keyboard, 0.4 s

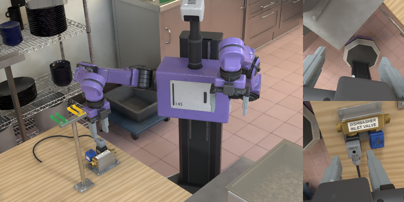R -249 956 1392, 0 100 0, -72 0 -70, 45. L 220 780 1238, 0 100 0, -96 0 27, 94. Base. Camera 1084, -3 51 86, 100 5 0

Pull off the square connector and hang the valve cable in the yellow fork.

R> a1 f35
